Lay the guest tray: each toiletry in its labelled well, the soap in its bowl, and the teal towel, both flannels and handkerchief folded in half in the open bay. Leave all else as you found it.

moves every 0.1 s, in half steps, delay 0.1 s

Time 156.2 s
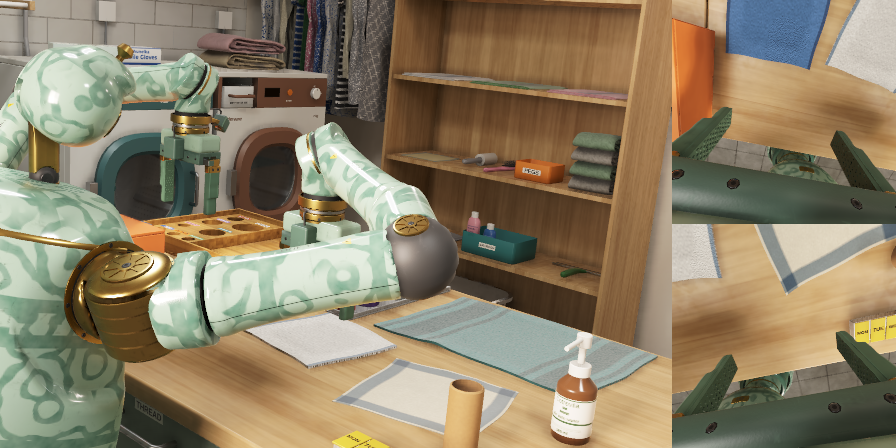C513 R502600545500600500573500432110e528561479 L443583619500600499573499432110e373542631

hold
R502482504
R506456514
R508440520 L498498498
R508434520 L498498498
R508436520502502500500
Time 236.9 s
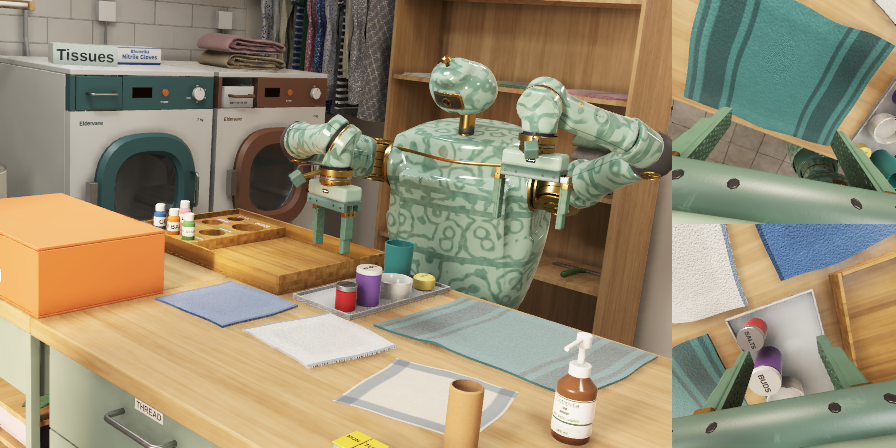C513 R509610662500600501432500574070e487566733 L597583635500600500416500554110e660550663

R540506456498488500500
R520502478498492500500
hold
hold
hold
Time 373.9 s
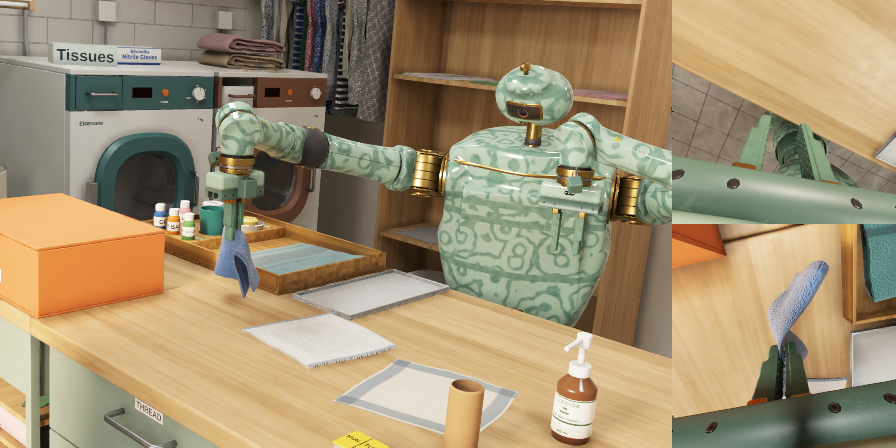C513 R459606655499600500565500576005e492566718 L620598646501600500412501547030e688562640

hold
hold
R500482512
R500466524500502498500
R500460540498502498500
R500466552498502500500
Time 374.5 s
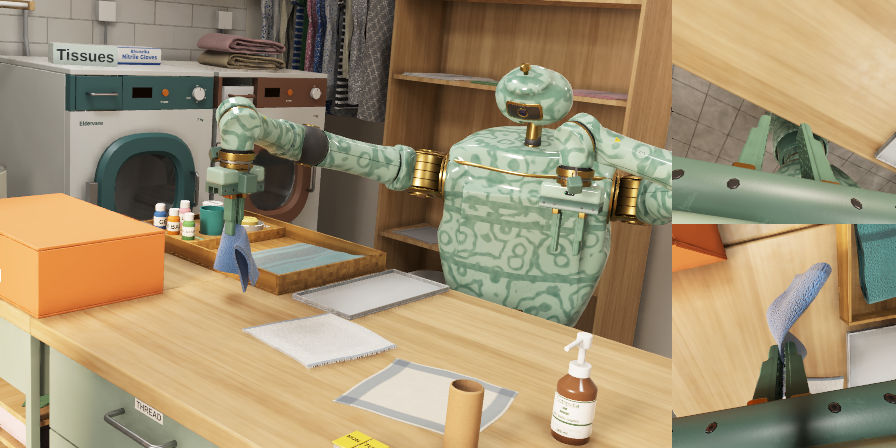C513 R459603657500600500566500576005e491565720 L620598646501600500412501547030e688562640

R493480568498502502500
R489492580496500504500
R487500592494500504500
R487500600494502504500
R487500600494502504500
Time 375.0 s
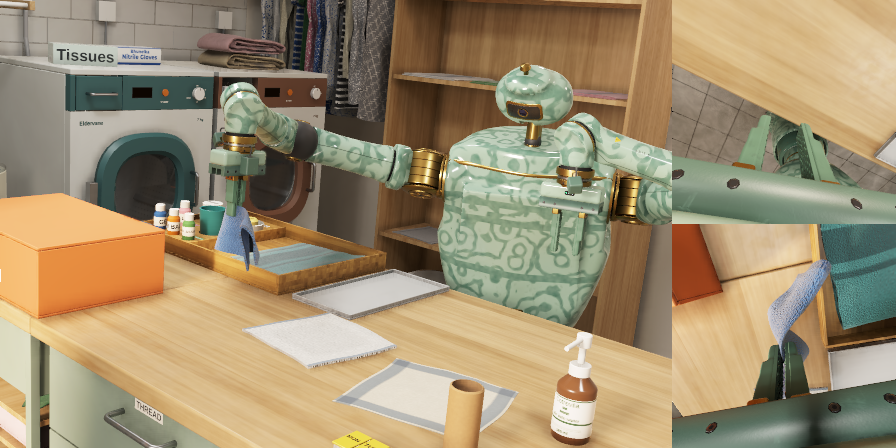C513 R457598675497600496566505575005e485566741 L620598646501600500412500547030e688562640

R489502596494500504500
R493504586496500506500
R499504572496502506500
R508504552494502506500
R512508534492500508500
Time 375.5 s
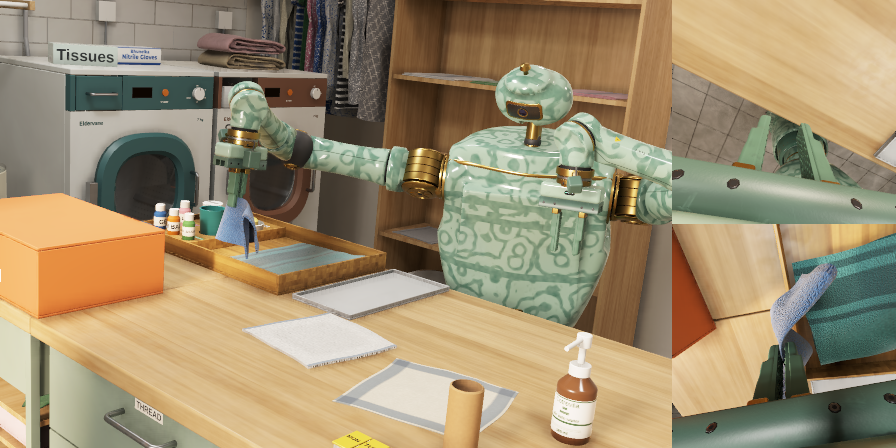C513 R455599698492599491566512574005e484575765 L620598646501600500412500547030e688562640

R514518522490500508500
R514528516490500508500
R512536514490500510500
R512540514490500510500
R512542514488500510500
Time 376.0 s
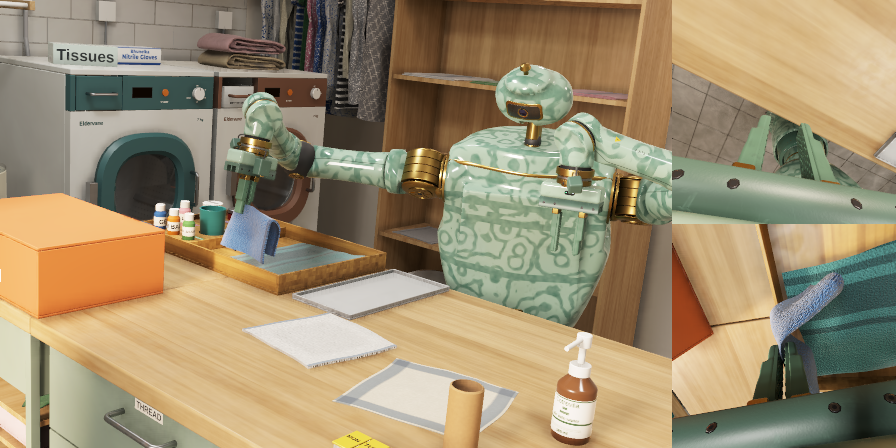C513 R458605705484597483565523572005e486583776 L620598646501600500412501547030e688562640

R512542512488500510500
R512538512490500510500
R514534514490500508500
R512532514490500508500
R512532514488500508500
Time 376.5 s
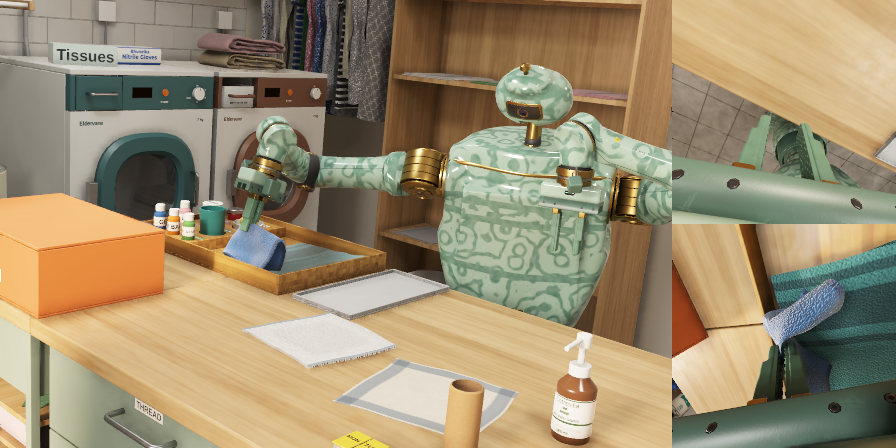C513 R462615708476593474562536569005e492592787 L620598646501600500412501547030e688562640

R514530514490500510500
R514528514490500510500
R512526514490500508500
R512526516490500508500e534540528
R514526516490500508500
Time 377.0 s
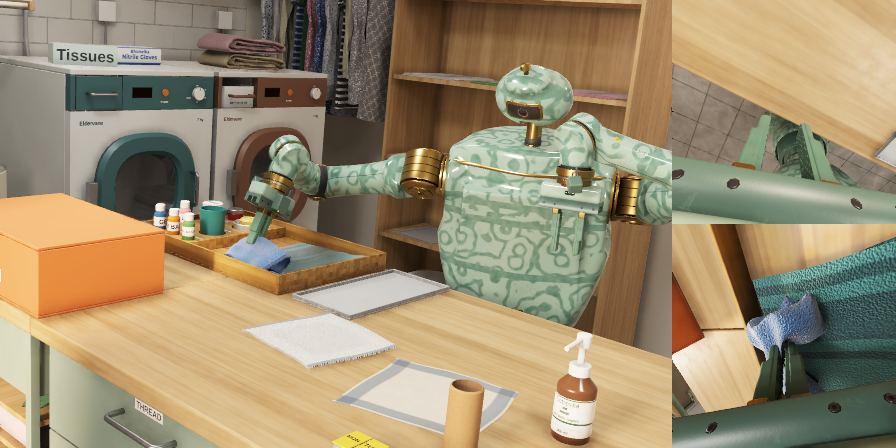C513 R465623711469588465559547566005e499600796 L620598646501600500412501547030e688562640

R516524516492500508500
R516522516494500506500
R514520516494500506500
R512518514494500504500
R510518512496500502500
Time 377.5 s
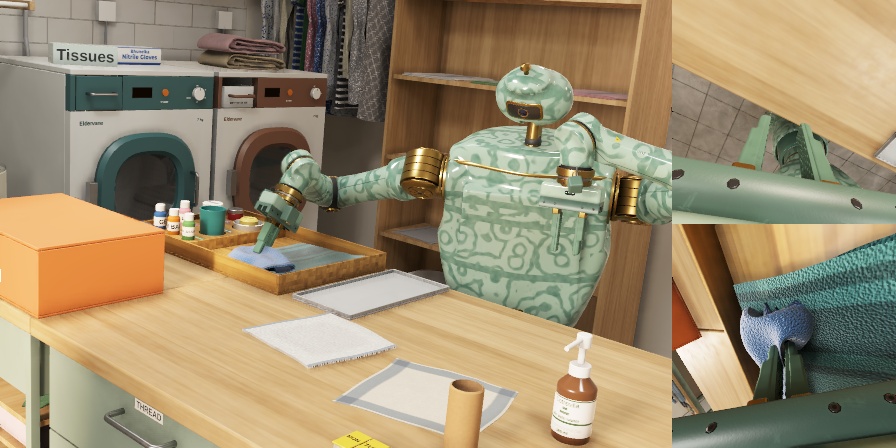C513 R469629715463583459555556562005e508608803 L620598646501600500412501547030e688562640

hold
hold
hold
hold
hold
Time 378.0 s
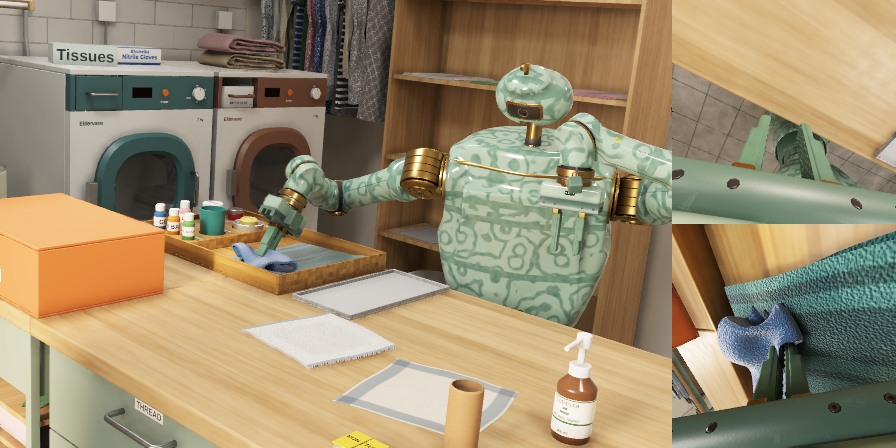C513 R470631717462582457555557561005e512611805 L620598646501600500412501547030e688562640

R496492504508502494500
R492478508514502486500
R490468510522500480500
R490460510528500476500
R490454510530500474500
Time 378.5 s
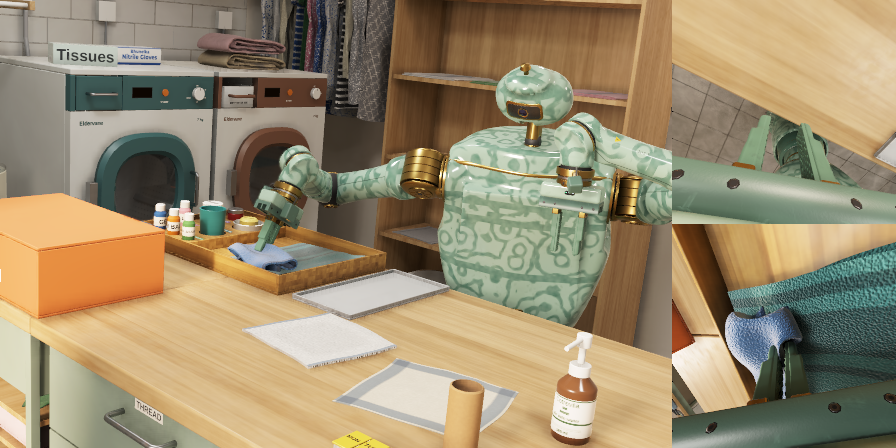C513 R469627718469588465559547565005e505603803 L620598646501600500412501547030e688562640

R490454510528500474500
R494462508522500478500
R496472506516500486500
R498484504510500492500
hold
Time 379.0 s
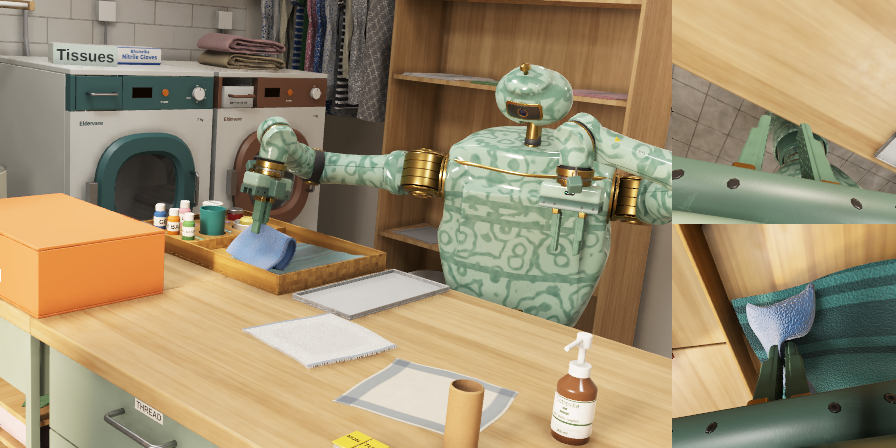C513 R466617720487598486566519573005e494588793 L620598646501600500412501547030e688562640

hold
hold
hold
hold
hold
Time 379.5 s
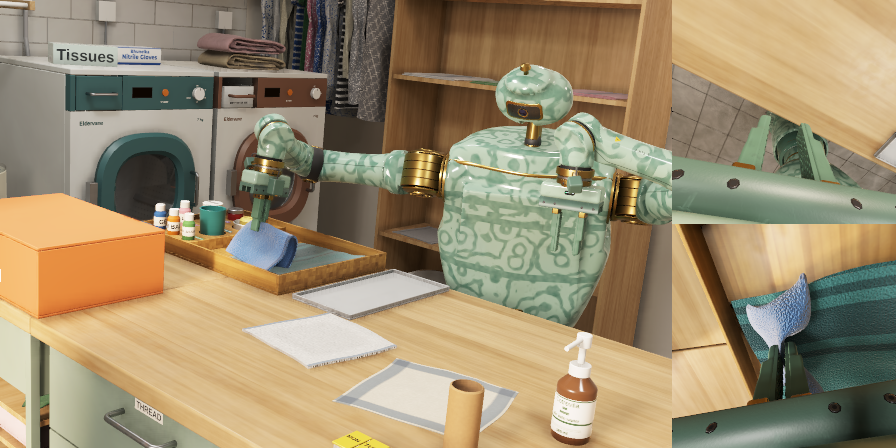C513 R466617720489599487566517573005e494587792 L620598646501600500412501547030e688562640

hold
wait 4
R502478494494500506500
R504458488486500512500e500508500
R504444482480498518500e502512504
R502444480476498522500e506516502
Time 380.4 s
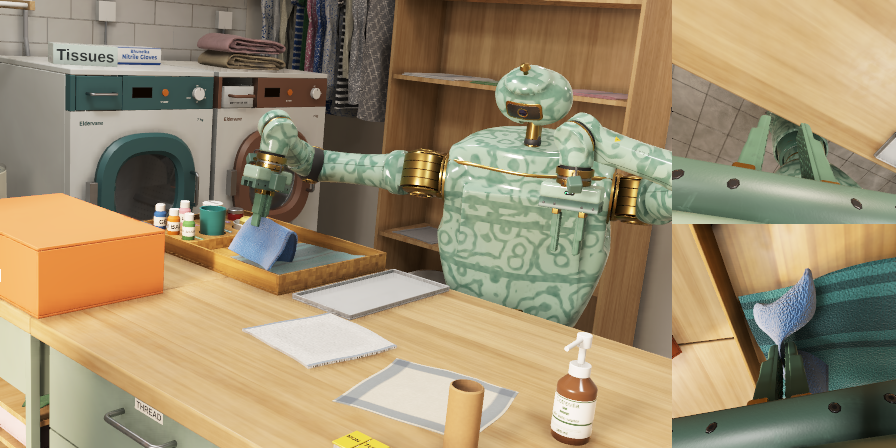C513 R466612719484597483565523572005e494588792 L620598646501600500412501547030e688562640

R498458480474500524500
R496476484474500524500
R494490486474500524500
R492494486472500524500
R490494486472500526500
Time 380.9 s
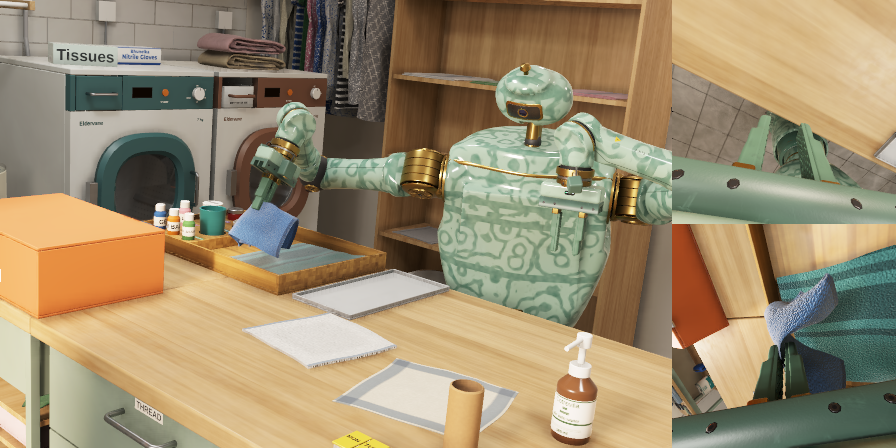C513 R466604714466586462557551564005e497594796 L620598646501600500412501547030e688562640

R492496488474500524500e530552520
R494498492478500518500e526550510
R494498494484500514500e520538506
R496498498490500508500
R500498500496500504500
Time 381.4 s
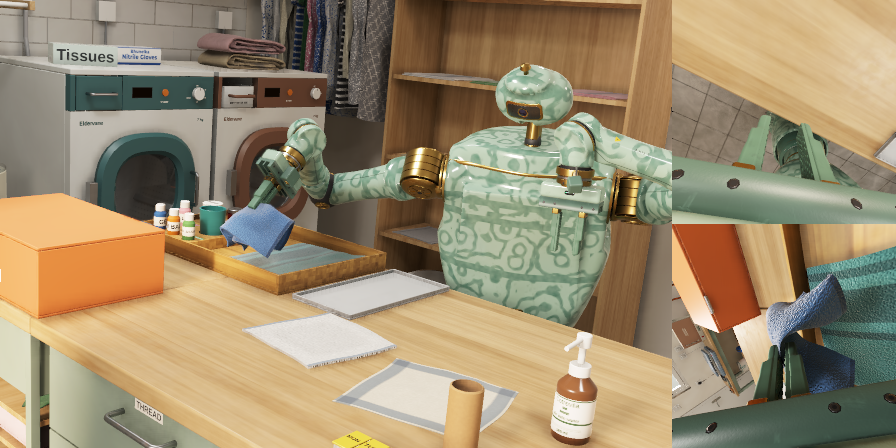C513 R464603711451568446546573551005e503606799 L620598646501600500412501547030e688562640

hold
hold
hold
hold
hold
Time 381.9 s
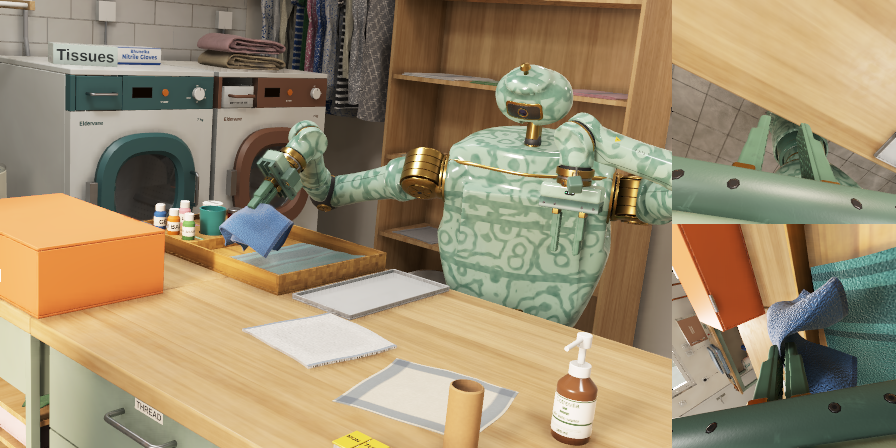C513 R464603711450567445544574550005e504607800 L620598646501600500412501547030e688562640

hold
hold
hold
hold
hold
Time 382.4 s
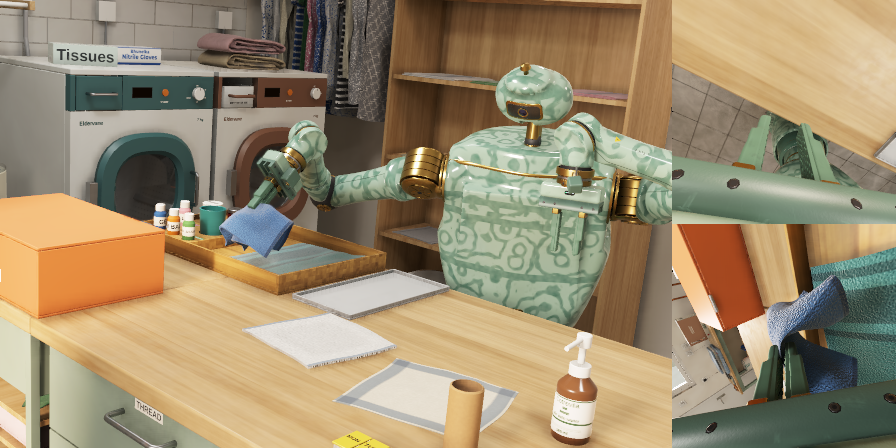C513 R464603711450567445544574550005e504607800 L620598646501600500412501547030e688562640

hold
hold
hold
hold
hold
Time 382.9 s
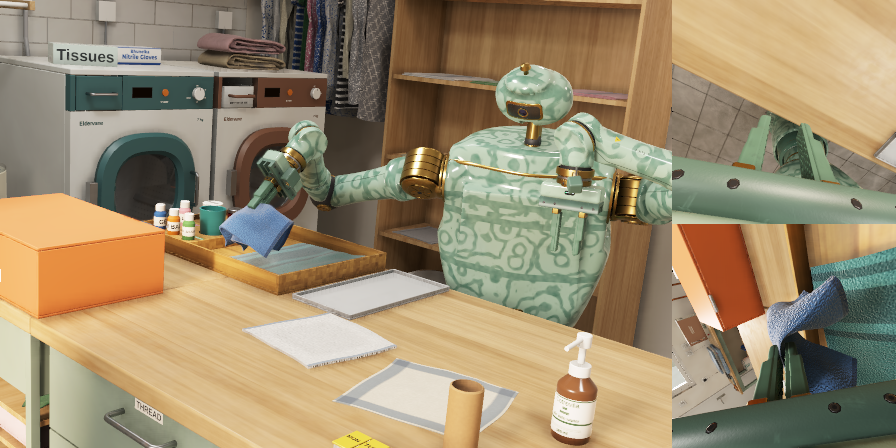C513 R464603711450567445544574550005e504606800 L620598646501600500412501547030e688562640

hold
hold
hold
hold
hold
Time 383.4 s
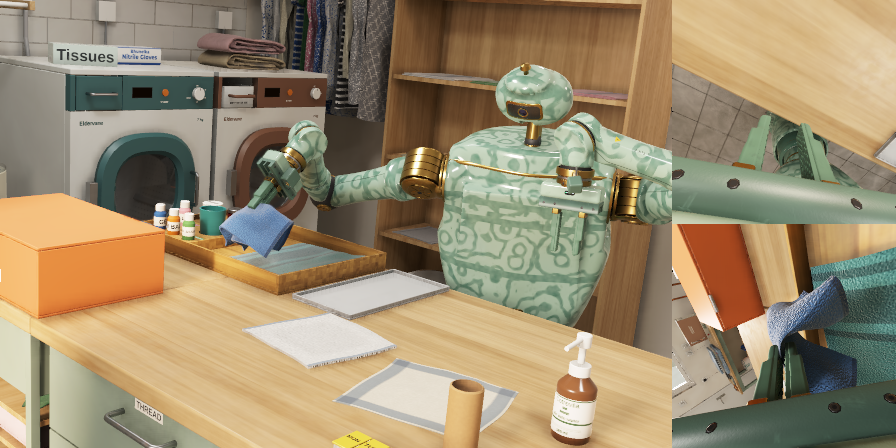C513 R464603711450567445544574550005e504606800 L620598646501600500412501547030e688562640

hold
R516498516506500494500
R532500534512500488500
R546500548520500482500
R552502554524500478500e502468514
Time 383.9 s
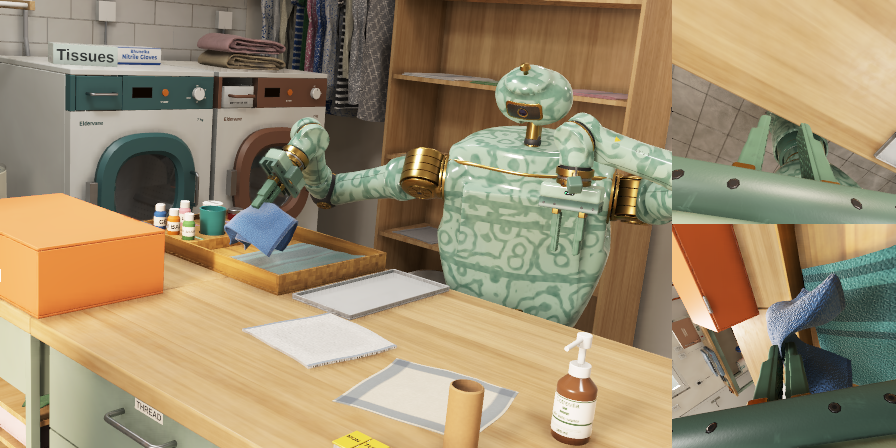C513 R467603714453571448547570553005e505605801 L619598646501600500412501547030e688562640

R554502552526500476500e498466510
R548504548528500474500e494460508
R544504544528500474500
R538502538528500474500
R532502532528500474500
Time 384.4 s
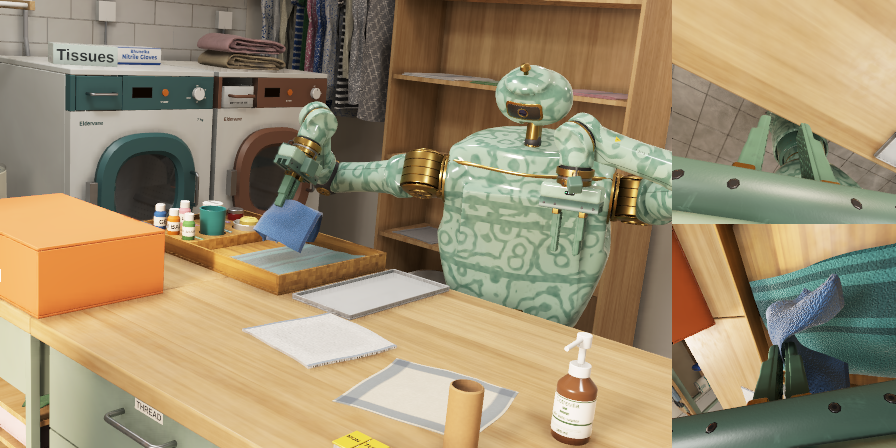C513 R479603727469589466559546566005e505596805 L620598646501600500412501547030e688562640

R524502524526500474500
R514502514524500478500
R508502506518500484500
R500508498514500488500
R492516492508500492500
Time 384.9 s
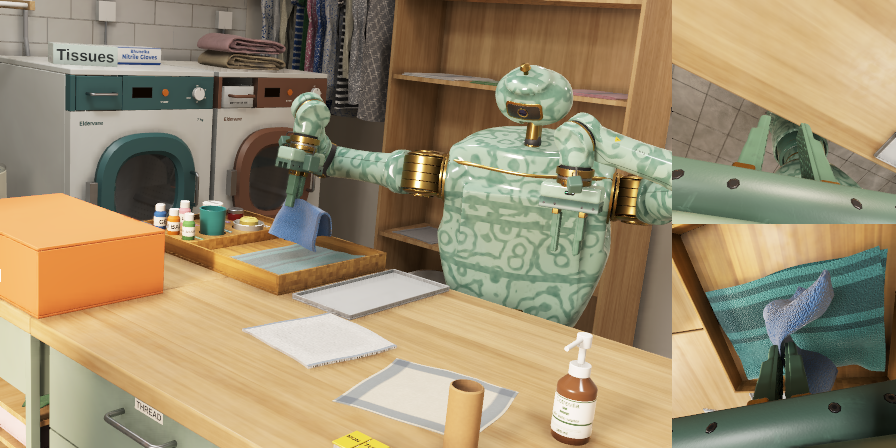C513 R484604732488598486566518573005e501585803 L620598646501600500412501547030e688562640

R486522488506500494500
R484524484506500496500
R482528480506500496500
R482528478506500496500
R482528480506500494500
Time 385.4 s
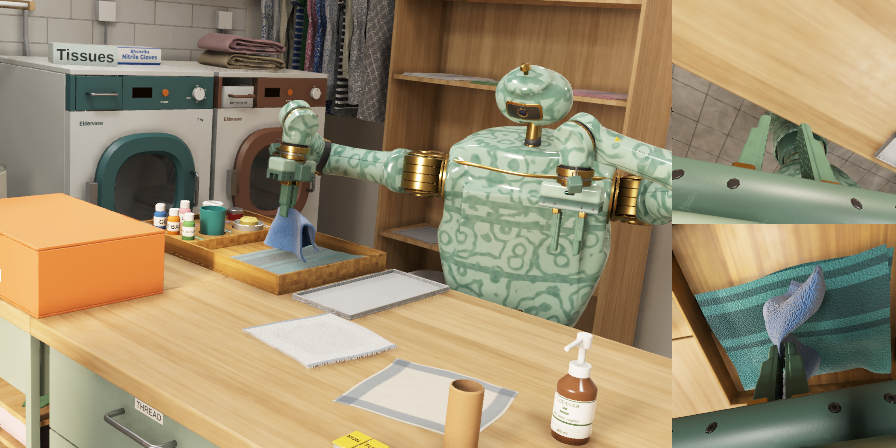C513 R481610729493600493567510574005e498583798 L620598646501600500412501547030e688562640

R482526480506500494500
R484522482506500496500
R486520484506500496500
R486522484506500494500
R484522484506500494500
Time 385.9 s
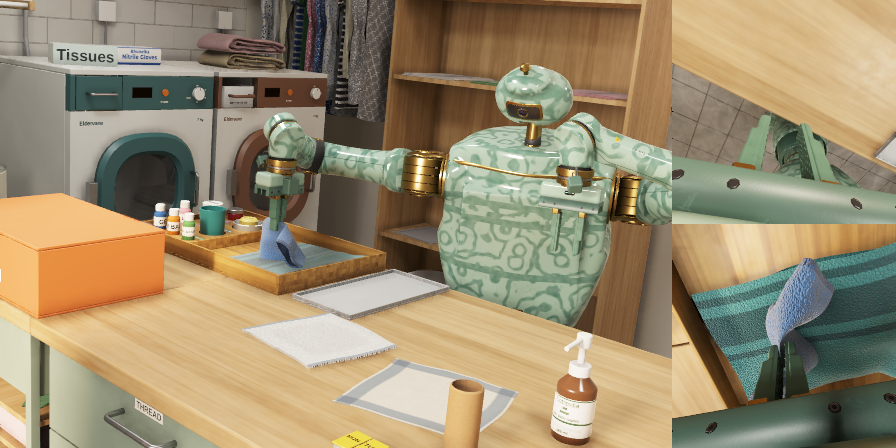C513 R476617723498600499567502574005e493582792 L620598646501600500412501547030e688562640

R484520482506500494500
R484520482506500496500
R484518484506500496500
R484518484506500494500
R486516484506500494500
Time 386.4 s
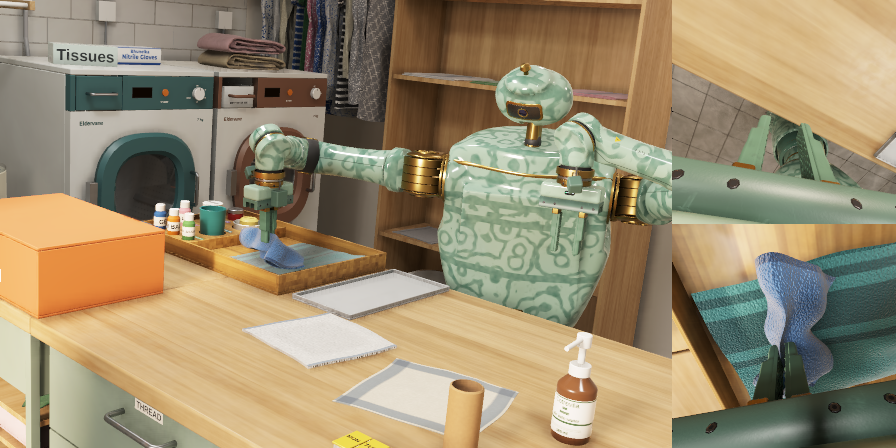C513 R472623719503600504567495574005e490581785 L620598646501600500412501547030e688562640

R486514482506500494500
R486514482506500496500
R486514484506500496500
R486512484504498494500
R486512484504498494500
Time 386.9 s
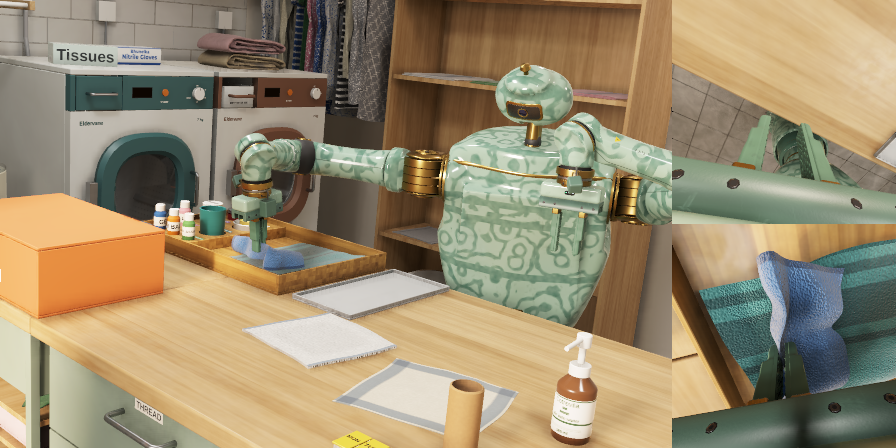C513 R468627714508599510567487573005e487581777 L620598646501600500412501547030e688562640

R484512484506500494500
R486510484506500496500
R488506486504500496500
R492504490504500498500
hold
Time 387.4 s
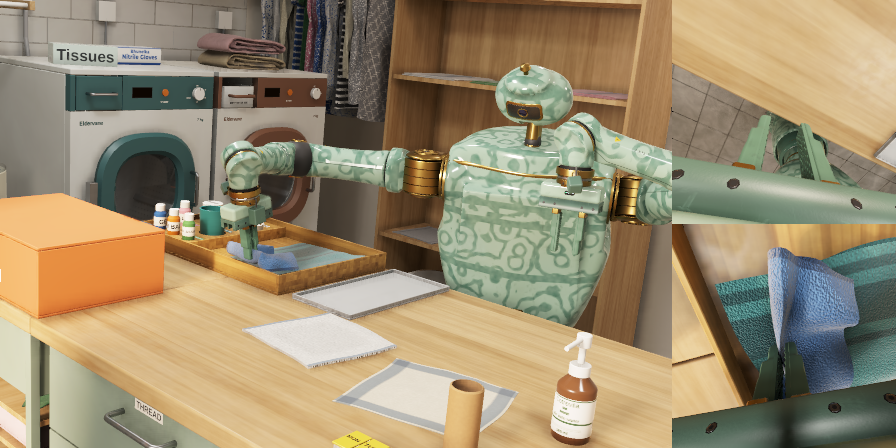C513 R464630710513598514565480573005e484581769 L620598646501600500412501547030e688562640

hold
hold
hold
hold
R492502504500500498500
R484504508502500498500
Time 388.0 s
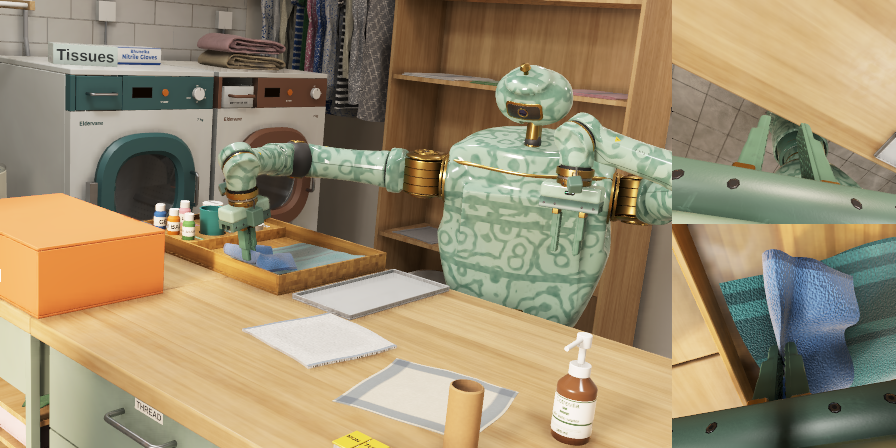C513 R464630709514598515565479573005e484581768 L620598646501600500412501547030e688562640

R478506512502500498500
R474506516504500498500
R472506520504500498500
R472506520502500498500
R474504520
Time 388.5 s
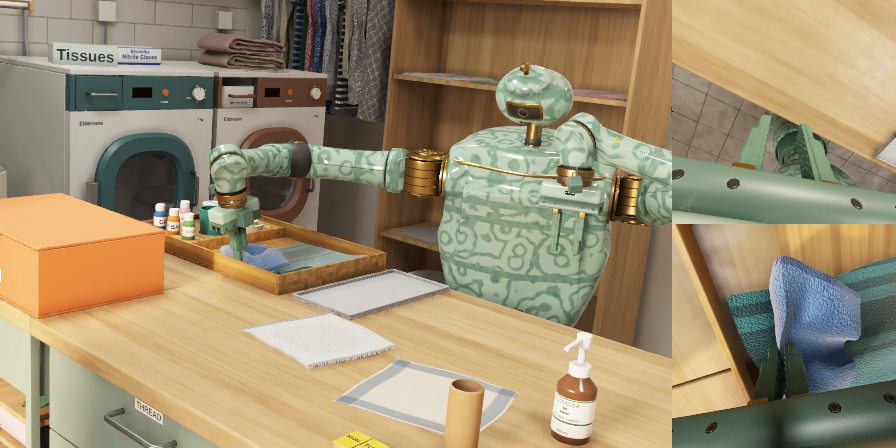C513 R458631712516597518565476572005e484581766 L620598646501600500412501547030e688562640

R476502522502500500500
R480502520502500500500
R484502514
R492502508
R498500504
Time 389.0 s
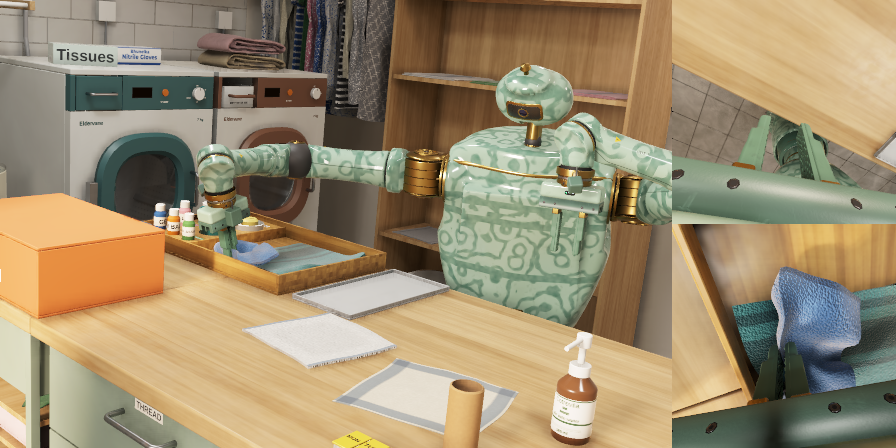C513 R452632717518597519565474572005e484581766 L620598646501600500412501547030e688562640

hold
hold
hold
R504500496
R512502490
R520502484
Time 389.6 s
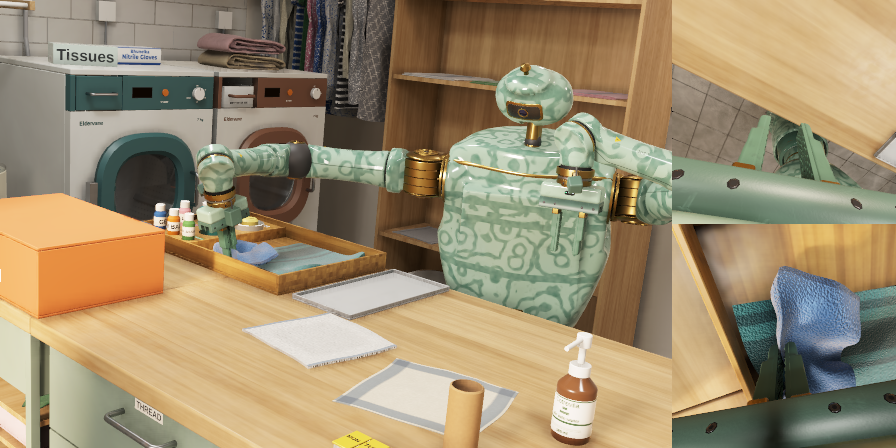C513 R453632717517597519565475572005e484581767 L620598646501600500412501547030e688562640

R526500480
R528500478498500502500
R528500478
R528498480496500502500
R528498482496500502500
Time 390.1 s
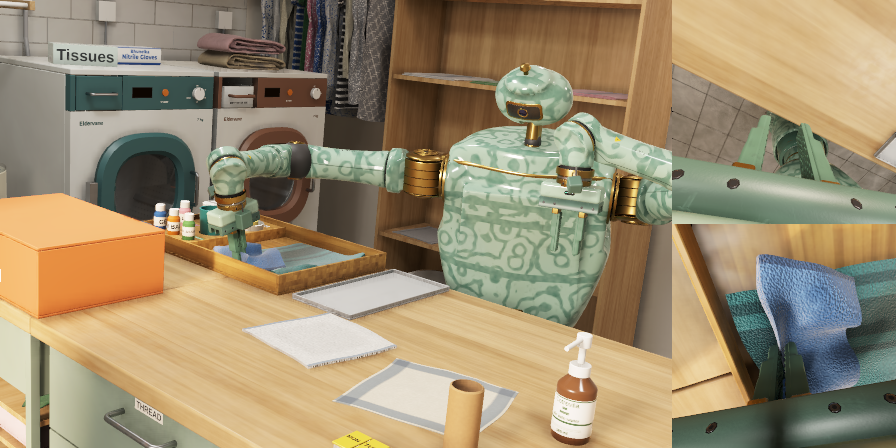C513 R459632712516597518565476572005e484581766 L620598646501600500412501547030e688562640

R522498486496500502500
R516498490
R510498494
hold
hold
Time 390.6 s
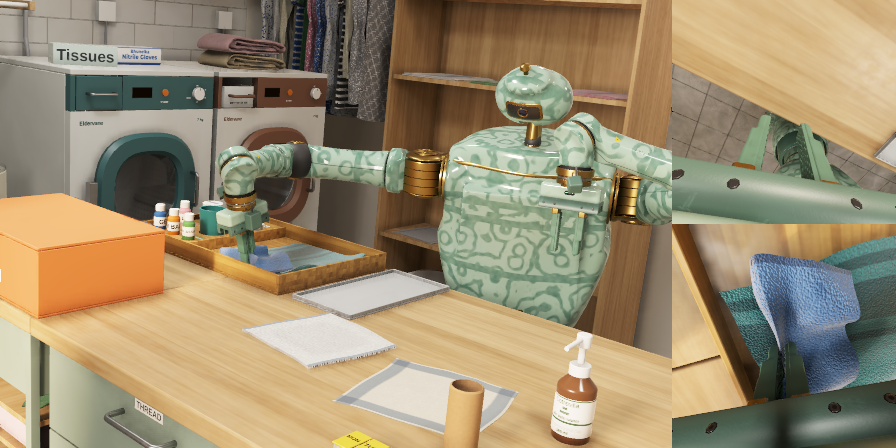C513 R463632709514598516565478573005e484581766 L620598646501600500412501547030e688562640

hold
hold
R504490504496500504500
R508478508490500508500
R512466512486500512500
R512456512484500514500
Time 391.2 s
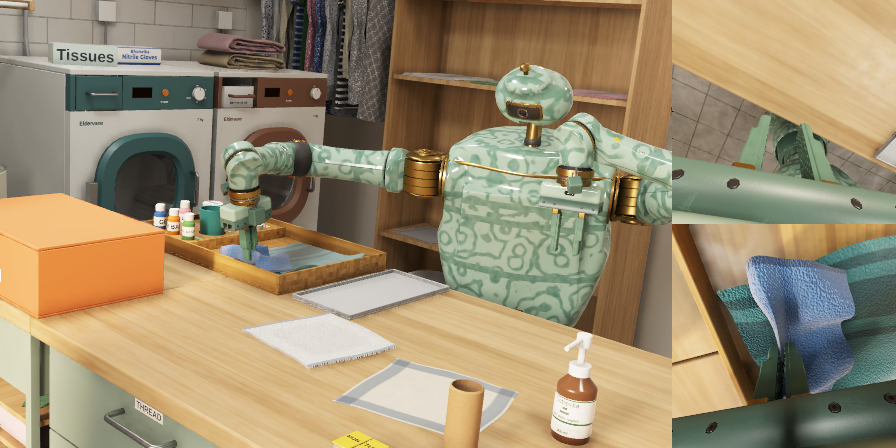C513 R464629709511599512566484574005e484581769 L620598646501600500412501547030e688562640

R512450510484500514500
R512444510486500514500
R512434510490500508500e504502520
R512426508494500504500
R512418506
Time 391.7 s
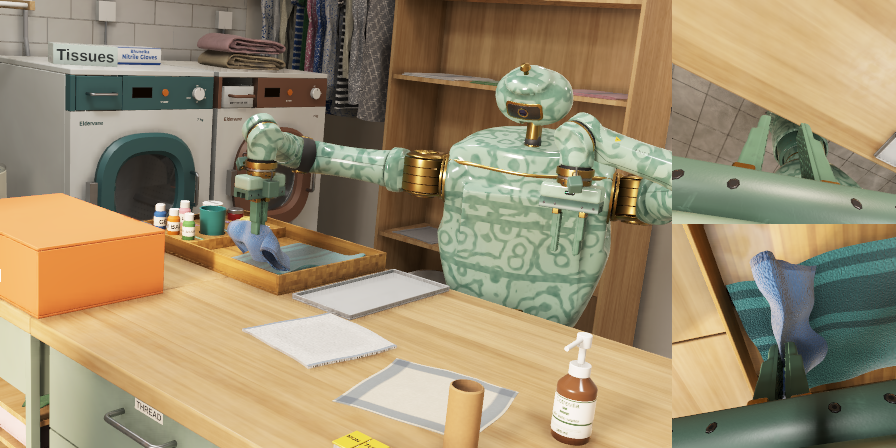C513 R467614712500600500567500575005e487580779 L620598646501600500412501547030e688562640

R514416504
R516428502
R520450502502496500500
R526474496502482500500
R536488490500470500500
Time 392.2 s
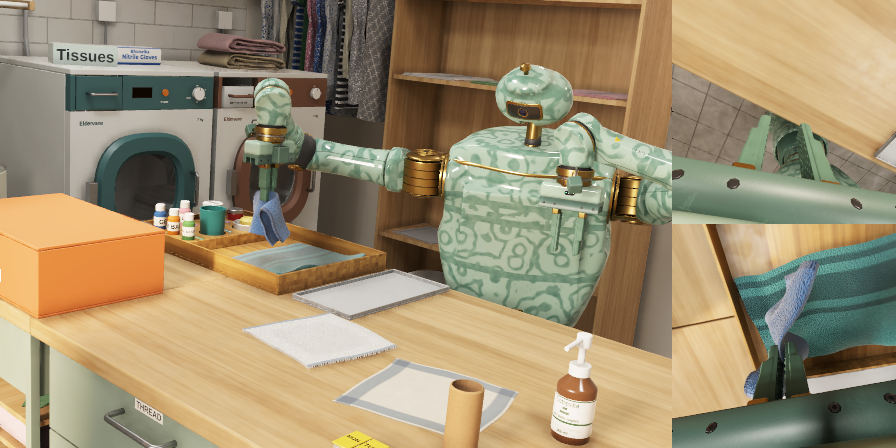C513 R472597713499600500565501576005e486577775 L620598646501600500412501547030e688562640

R544494484500468500500
R548496478500470500500
R544498478500474500500
R532498484500480500500
R522498490500488498500e498502492
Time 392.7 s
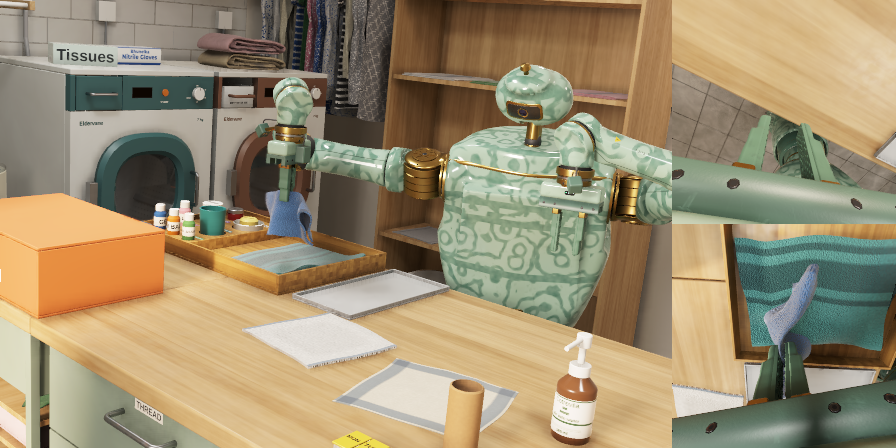C513 R482596708499600499543501590005e485576772 L620598646501600500412501547030e688562640

R520498490502490498500
R522496488500490500500e498508492
R524498486500490500500
R522500486500490500500e510446512
R522496486500488500500e500482492
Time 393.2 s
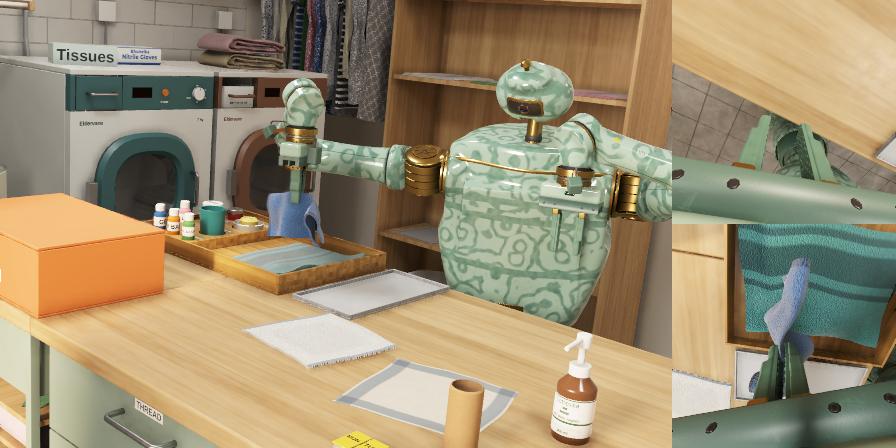C513 R488596705500600500535500594005e484576768 L620598646501600500412501547030e688562641

R546496474498478502500
R576486459498466502500e496460464
R604472447498454502500
R620476443498448502500e499442428
R604484447498454502500
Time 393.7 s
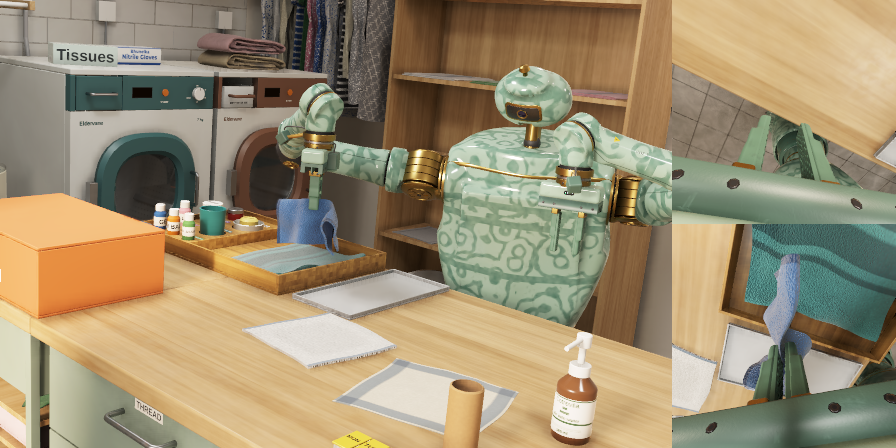C513 R501596696499600500514500599005e483573761 L619597646501600500412501547030e688562640

R580502455500460498500e499494426
R566502461500462498500
R564504463500462498500
R564502463498462498500
R562504463498462498500
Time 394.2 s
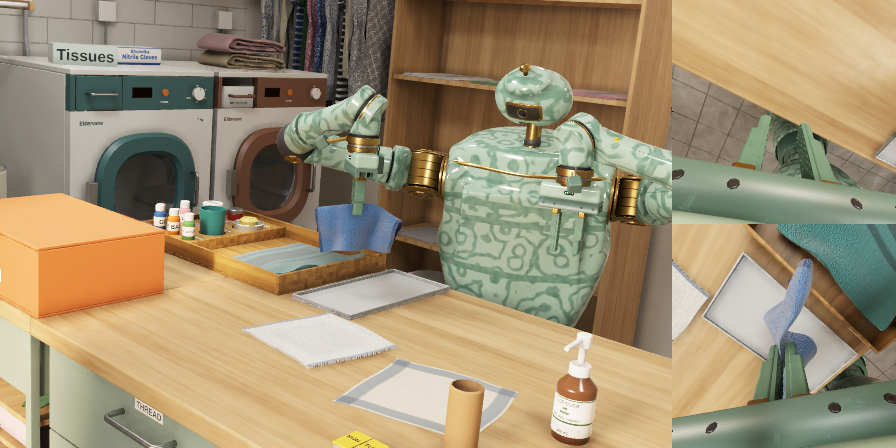C513 R521596684499600500478500597005e484567742 L620598646501600500412501547030e688562640

R562506463500464500500
R560508462500464500500
R560508462500462500500
R560508462500462500500
R558510462498464500500
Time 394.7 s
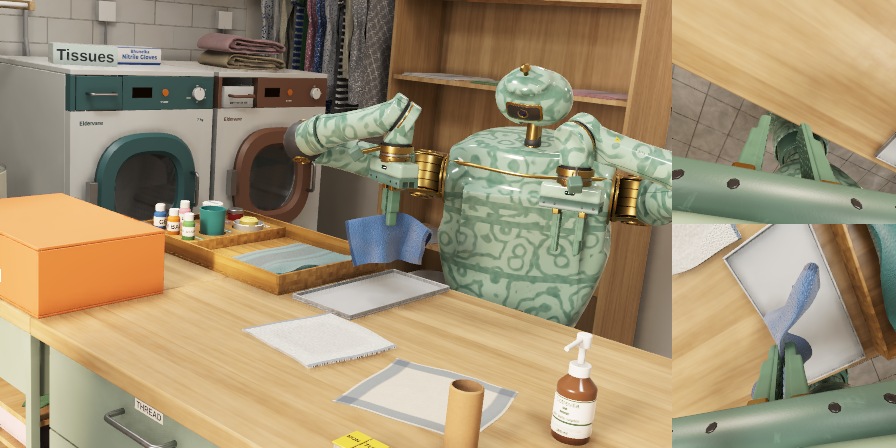C513 R538598674499600500447499585005e489564725 L620598646501600500412501547030e688562640

R558512462498464500500
R546510470500470500500
R534506478500476498500
R520502490498486498500
R508500498
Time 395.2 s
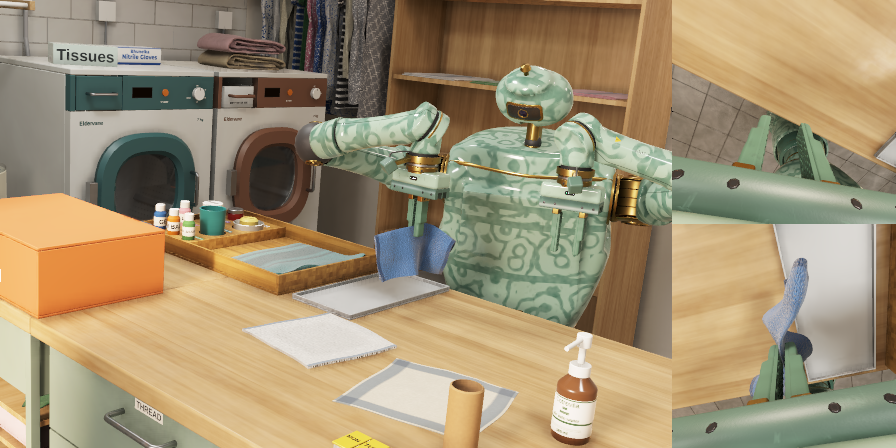C513 R550600666500600500426500567005e496563712 L620598646501600500412501547030e688562640

hold
hold
hold
hold
R498498502
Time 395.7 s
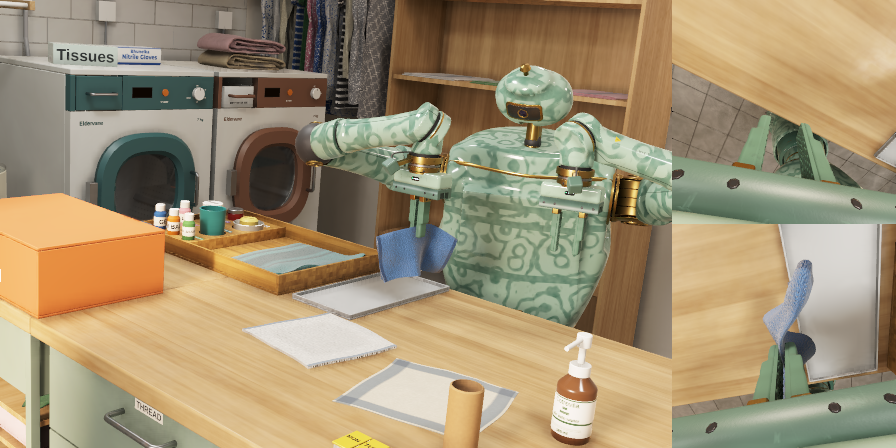C513 R550600666500600499426500567005e496563711 L620598646501600500412501547030e688562640

hold
R498498502
hold
hold
hold
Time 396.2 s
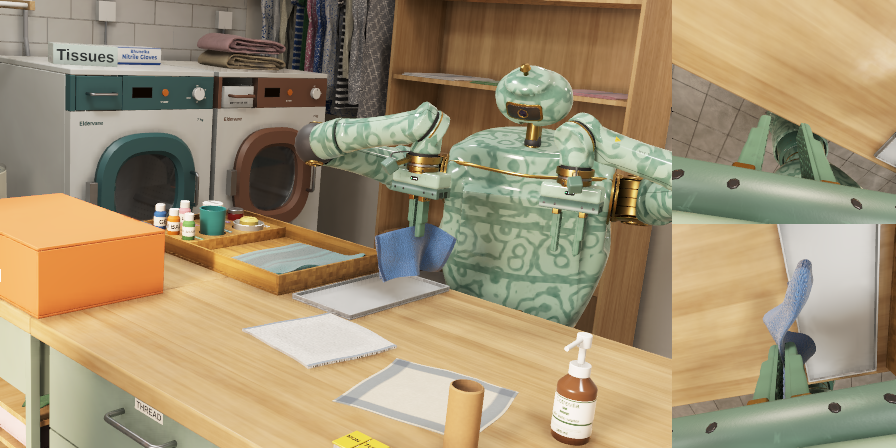C513 R550600666500600499426500567005e496563712 L620598646501600500412501547030e688562640

hold
hold
hold
hold
hold
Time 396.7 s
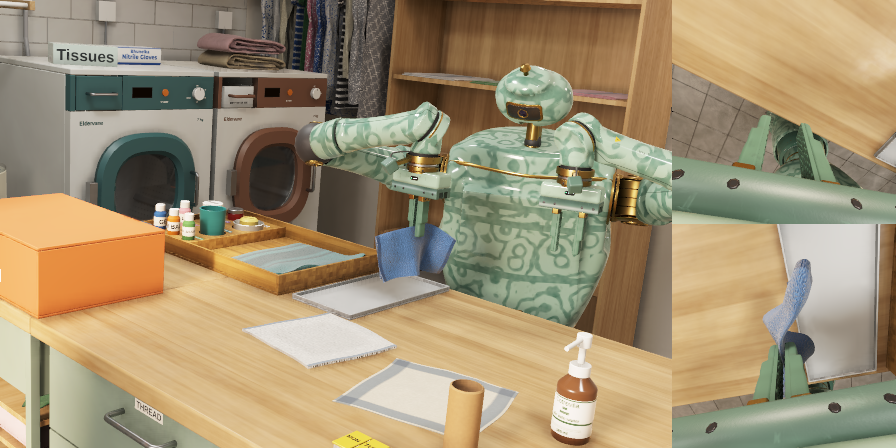C513 R550600666500600499426500567005e496563712 L620598646501600500412501547030e688562640

hold
hold
hold
hold
hold
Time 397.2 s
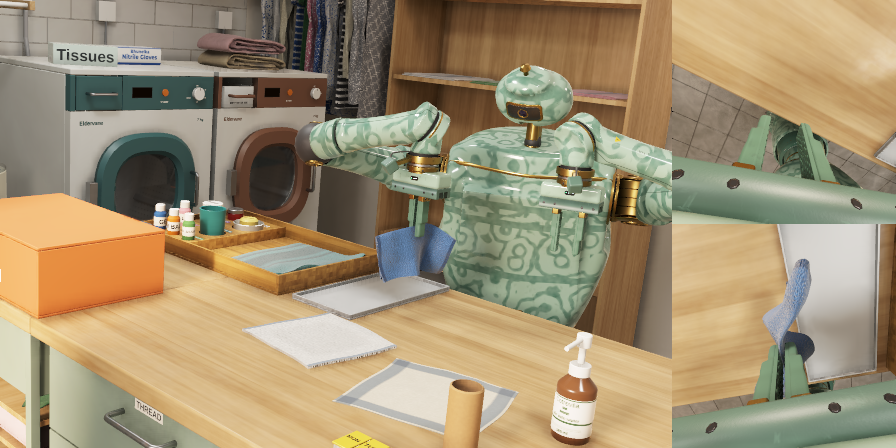C513 R550600666500600499426500567005e496563712 L620598646501600500412501547030e688562640

hold
hold
hold
hold
hold
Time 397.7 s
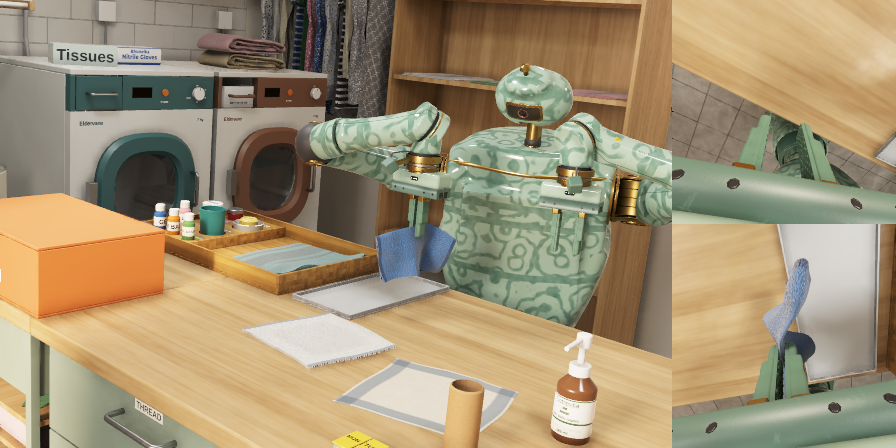C513 R550600666500600499426500567005e496563712 L620598646501600500412501547030e688562640

hold
hold
hold
hold
hold
hold
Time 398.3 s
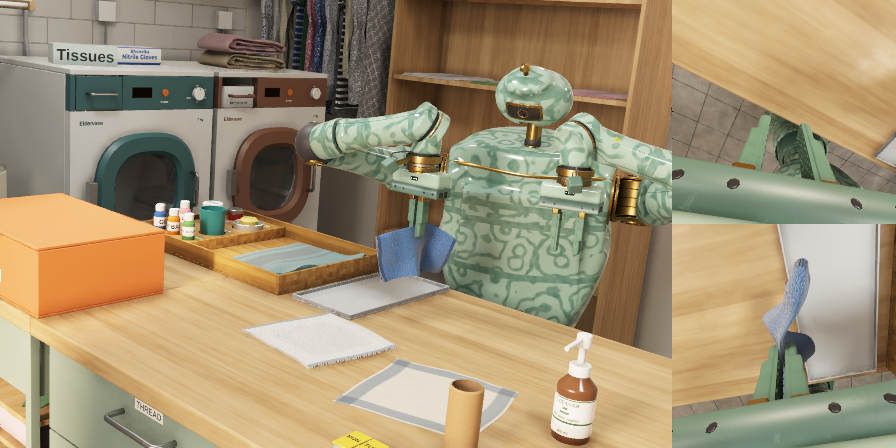C513 R550600666500600499426500567005e496563712 L620598646501600500412501547030e688562640

R496500490 L484496508494504504525
R492500478 L466494514486508510500
R486498468500498500500 L448494520480512516500
R484498462 L438494521476514518500
R484498458 L432492521474514520500e446516494
